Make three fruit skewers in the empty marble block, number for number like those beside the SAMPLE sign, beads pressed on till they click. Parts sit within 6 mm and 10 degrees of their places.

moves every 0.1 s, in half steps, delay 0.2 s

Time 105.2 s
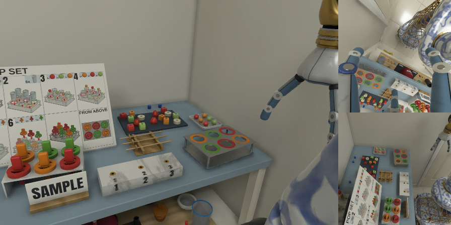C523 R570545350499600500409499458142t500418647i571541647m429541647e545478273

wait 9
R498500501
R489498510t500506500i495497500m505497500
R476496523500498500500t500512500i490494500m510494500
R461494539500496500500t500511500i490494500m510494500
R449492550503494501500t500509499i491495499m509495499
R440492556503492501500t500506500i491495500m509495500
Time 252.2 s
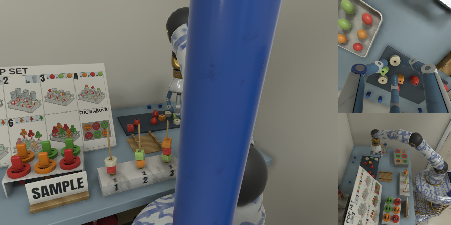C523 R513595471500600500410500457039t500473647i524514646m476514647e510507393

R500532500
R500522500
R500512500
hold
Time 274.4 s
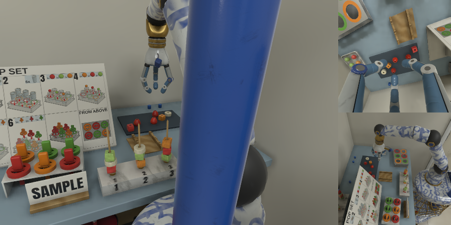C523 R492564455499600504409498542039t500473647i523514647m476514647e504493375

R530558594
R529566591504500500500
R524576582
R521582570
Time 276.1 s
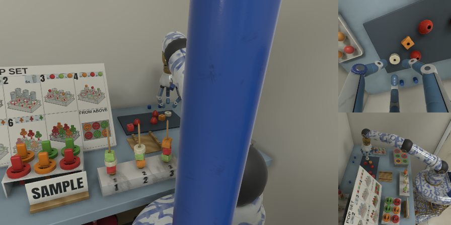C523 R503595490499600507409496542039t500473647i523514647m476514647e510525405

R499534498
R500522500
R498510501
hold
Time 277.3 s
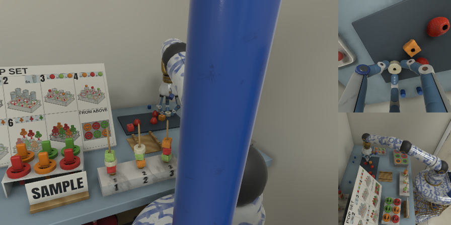C523 R503602490500600507409497542028t500479647i519511647m480512647e509527405

hold
Ri496497498
hold
hold
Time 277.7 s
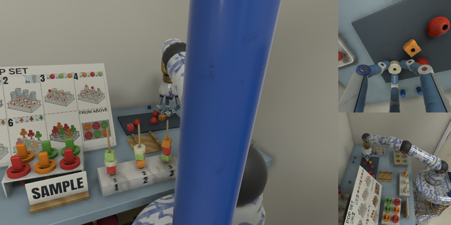C523 R503602490500600507409497542027t500480647i519511647m481511647e509527405

R500474500
R499446498
R500416496
R500398491500498500500
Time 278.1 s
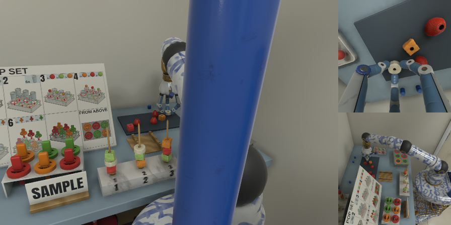C523 R503597490500600507409497542027t500480647i519511647m481511647e509526405

R502388481
R501390466500498500500e496448469
R499400447500498500500
R499410429499496498500
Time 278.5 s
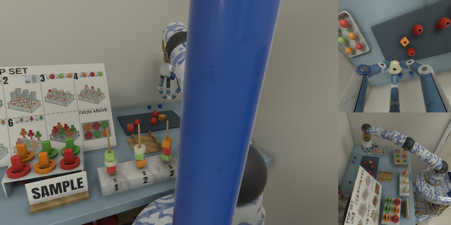C523 R503575486499600508409496540027t500480647i519511647m481511647e510517400

R500424413497496499500
R499436402498494501500
R499450394498494501500
R498462387497494499500
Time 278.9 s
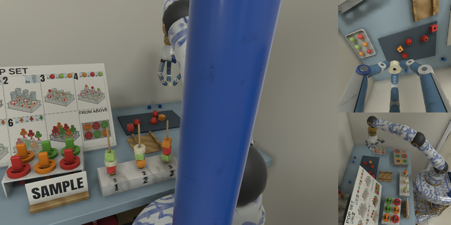C523 R503558469499600508407496537027t500480647i519511647m481511647e509498383

R497472385497494499500
R497478385497492499500
R499484385497492499500
R498490383497494499500
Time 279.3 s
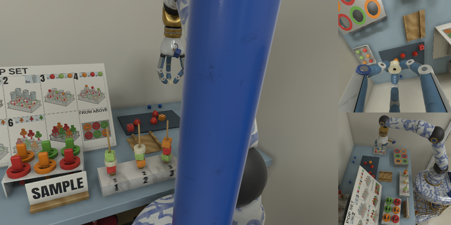C523 R502552446498600508406496533027t500480647i519511647m481511647e514483360

R498496383497494499500
R498500383497494499500
R498502383497494499500
R497504384497494499500
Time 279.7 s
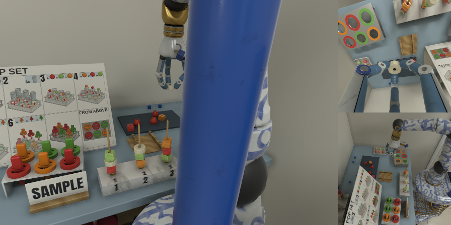C523 R502550422498600508404496529027t500480647i519511647m481511647e528476339

R497508384
R497512390497496499500
R499514411e561512452
R500512440
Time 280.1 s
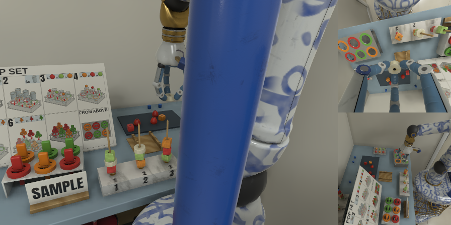C523 R502552398498600508403496526027t500480647i519511647m481511647e544477323

R498508468
R499504485498498501500
hold
R500500500498500501500
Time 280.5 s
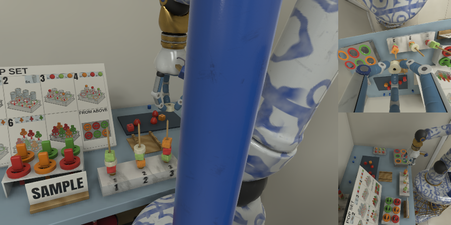C523 R502553389498600508403497525027t500480647i519511647m481511647e550479319

hold
hold
hold
hold
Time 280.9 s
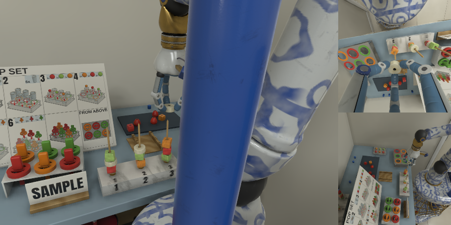C523 R502553389498600507403496525027t500480647i519511647m481511647e550478319

hold
R497516499
R496532497
R496536497
R500530500
R501528502
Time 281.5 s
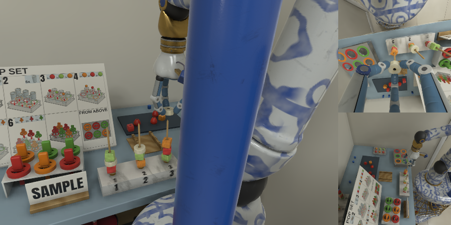C523 R502558389498600507403497525027t500480647i519511647m481511647e549478320

R501532502
R501548502
R501562502
R501556502
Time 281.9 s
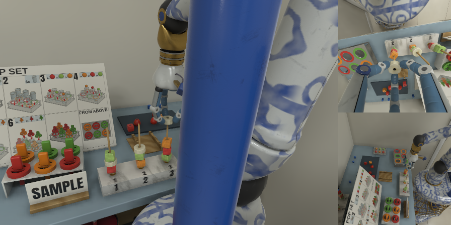C523 R502565389498600507403497525027t500480647i519511647m481511647e547477321

R501540502t500502499i498498499m503498498
R501520502t500501500i499499500m501499500
R501508502t500499500i500501500m499500500
R500502500t500499500i501501500m499501500
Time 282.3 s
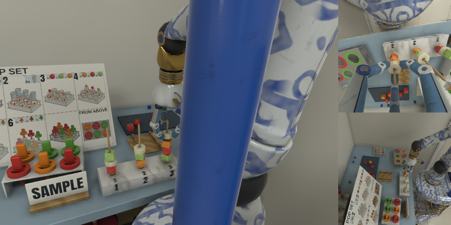C523 R502575389498600507403497525027t500479647i519510647m481511646e544477324

Rt500498500i502501500m498501500
Rt500498500i502501500m498502500
Rt500494500i505503500m495503500
Rt500492500i506503500m495503500
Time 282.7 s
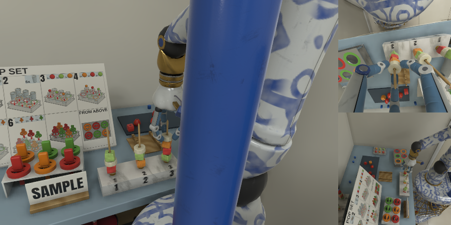C523 R502576390498600507403497525031t500477647i521512647m479512647e543477324

hold
hold
hold
hold
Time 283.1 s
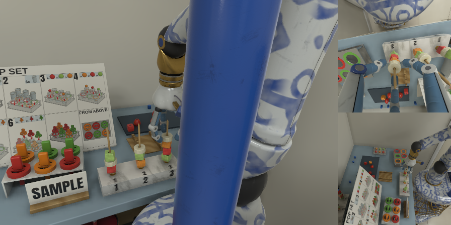C523 R502576390498600507403497525045t500469647i526515647m474515647e543477324

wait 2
R500476500
R500450500
R502430499
R501424502t500503500i497499500m502498500
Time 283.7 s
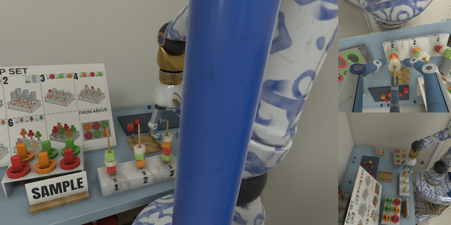C523 R502571389498600507403496525046t500469647i527515647m474516647e545477323

R500438513500504500500t500506498i493497498m506496498
R498458528497506499500t500503500i498499500m502499500
R496476560497512499500
R495486589497516499500
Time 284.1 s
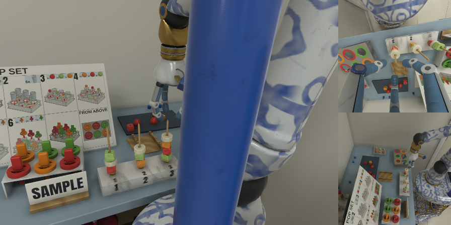C523 R502558392498600507404496527037t500473646i522513646m477513646e547477321

R494494605498520501500
R494498610498522501500
R495504612498522501500
R495508614500522500500
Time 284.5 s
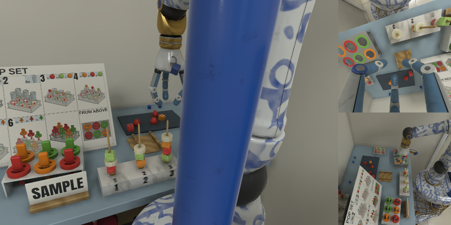C523 R500556412499600504408497540039t500473647i524514647m476514647e531476336

R495514612500522500500
R494518610500524500500
R495526609500522500500
R495534607500520500500
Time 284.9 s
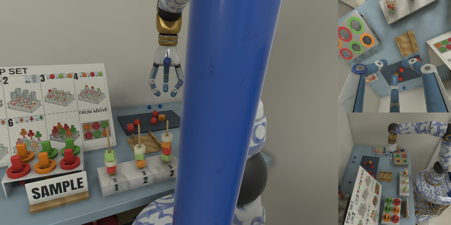C523 R499558435500600502416498554039t500473647i524514647m476514647e515481355

R496542605500518500500
R494552601500516500500
R495562594501512502500
R496572587503510501500
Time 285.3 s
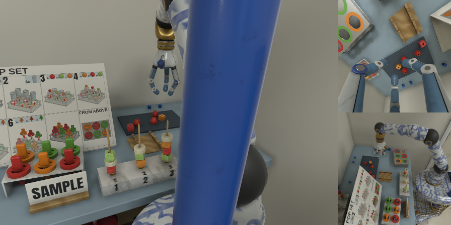C523 R497567457500600500423500564039t500473647i524514647m476514647e506493377

R496582573503508501500e485574570
R497586562502506499500
R497570544503504501500
R500550527503504501500
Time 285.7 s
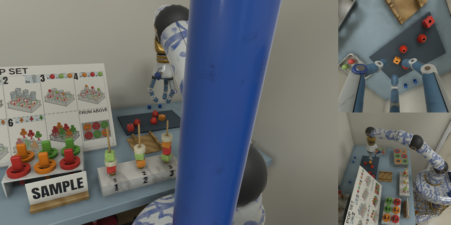C523 R496585474501600499428501569039t500473647i524514647m476514647e503510392

R499528512
R500514504
R501504502
hold
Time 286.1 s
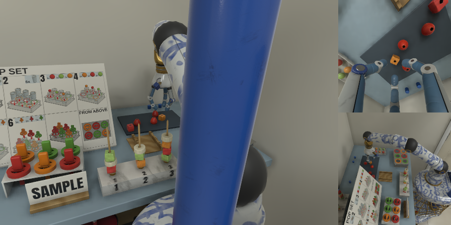C523 R496590476500600500429500570039t500473647i524514647m476514647e503514396

hold
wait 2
R500514500498500501500
R500528500
R500538500
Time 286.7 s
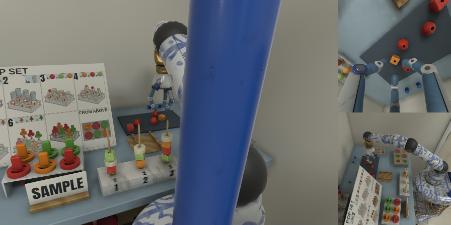C523 R496591476500600500429500570039t500473647i524514647m476514647e503515396

R499538498
R500532500
R500524500
R500512500
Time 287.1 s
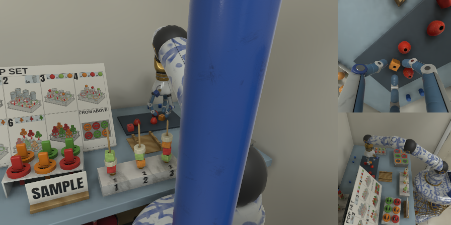C523 R496599476500600499429500570039t500473647i524514647m476514647e503517398

hold
hold
Rt500504500i497498500m503498500
Rt500506500i495497500m505497500
R500500500t500506500
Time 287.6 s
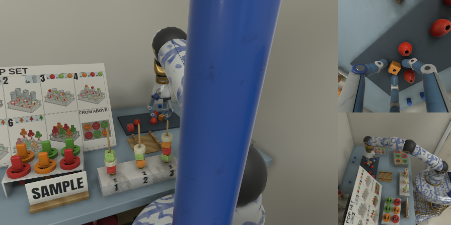C523 R496601476500600500429500570039t500473647i524514647m476514647e502517398

Rt500506500i495497500m505497500
Rt500506500i495497500m505497500
Rt500506500i495497500m505497500
Rt500502499i498499499m502499499
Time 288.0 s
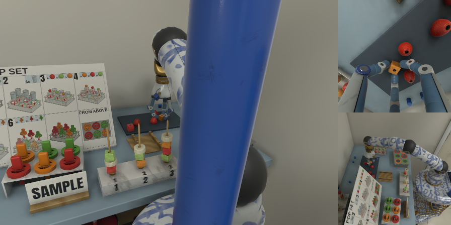C523 R496601476500600500429500570026t500481647i519510647m482511647e502518398

Rt500504498i494498497m506497497
hold
hold
Rt500501499
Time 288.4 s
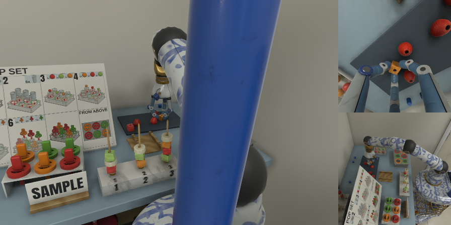C523 R496601476500600500429500570021t500484647i517509647m483510647e502518398

hold
Rm506499498
Ri495499498
hold
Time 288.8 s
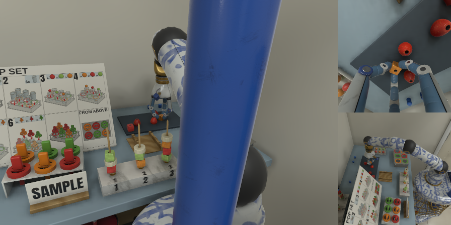C523 R496601476500600500429500570021t500484646i517509647m483509647e502518398

R500496500
R500478500
R500452500
R501422497
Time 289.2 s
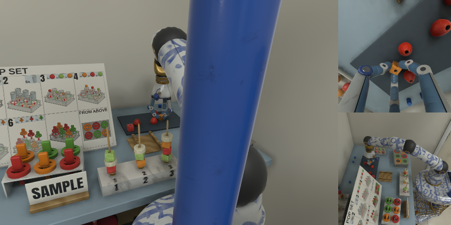C523 R496600476500600500429500570021t500484646i517509647m483510647e503517398

R499402494
R497394484500498500500i494500498
R491396473500496500500
R484402454498494501500
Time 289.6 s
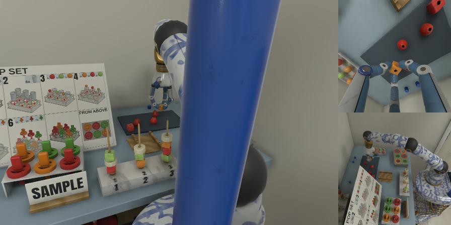C523 R496583476500600500429500570021t500484646i517509647m483510647e505511394

R482412440497494499500t500500501e491446444
R476424425499492498500
R470436417500492500500
R469448408498490501500t500502499i496498498m505498498
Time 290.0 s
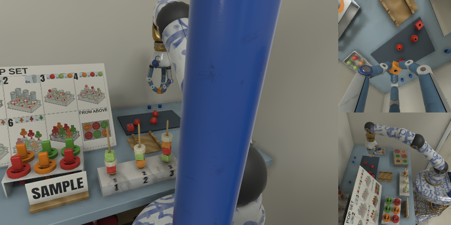C523 R492562463500600501425500566021t500484647i517509647m483510647e504499382

R468460402497488499500
R466470399497488499500
R467476396497488499500i495498498
R467482396497488499500
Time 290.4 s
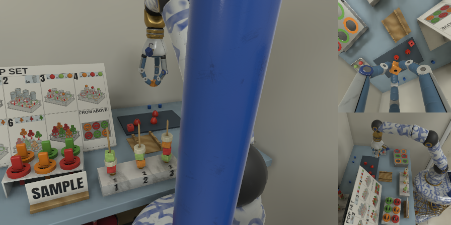C523 R486553446500600501421499561020t500485646i517509646m483509647e506486364

R464486395497488499500i495499498
R464490395498488501500
R464494395500488500500
R464498395499488498500
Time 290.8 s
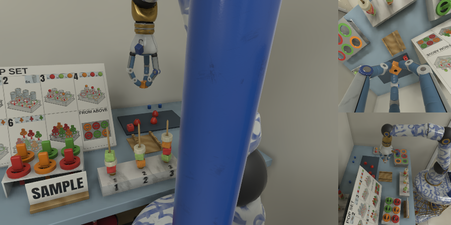C523 R480549424500600500416500554020t500485646i517509646m483509647e514479348

R463500393497490499500
R464502395498490501500
R464506395498490501500
R464510395497492499500
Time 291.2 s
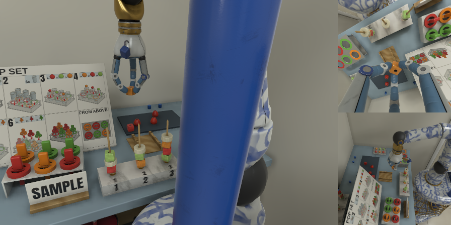C523 R473549402500600501412500548020t500485646i517509646m483509647e525476337

R465512401497494499500
R473510422498496501500
R483510446498496501500
R490506471
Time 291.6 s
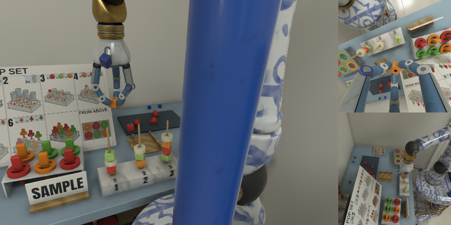C523 R466551381500600501410500543020t500485646i517509646m483509647e531475333

R494504487t500501499
hold
hold
Rm506498498
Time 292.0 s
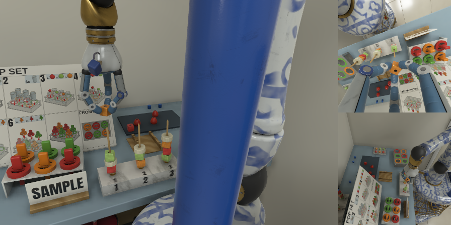C523 R464552376500600501409500542020t500485646i517509646m483509647e532475332

hold
hold
Rt500501500
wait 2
R504516494i494500498
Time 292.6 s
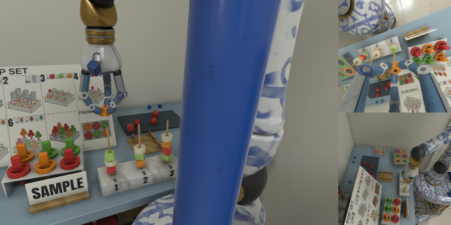C523 R464552376500600500409500542020t500484646i517509646m483509647e532475332

R505532488
R505536488
R502532495m506499497
R502532499
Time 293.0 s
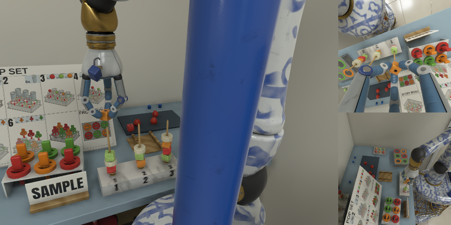C523 R465556374500600500409500542020t500484646i517509646m483509647e532475332

R503536501
R503554501
R502570499i495499498
R502564499
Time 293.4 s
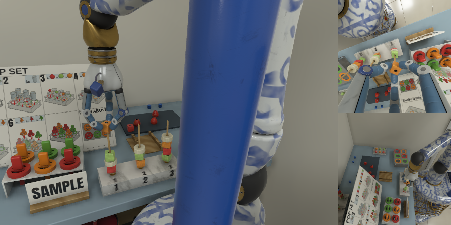C523 R465564374500600500409500542020t500485646i517510646m482509646e530475333

R504546498i496499499m505499499
R502524499t500500499i499500500m502500500
R500508500t500499500i500501500m499500500
Rt500498500i501501499m499501499
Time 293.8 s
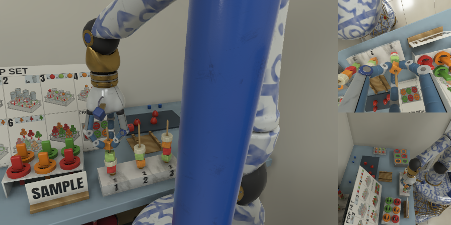C523 R466576374501600500409500542021t500485646i517510646m482509647e526476334

Rt500498500i501501499m498501499
Rt500497500i502501500
R500500500t500493500i505503500m495503500
Rt500488501i509505501m492506501
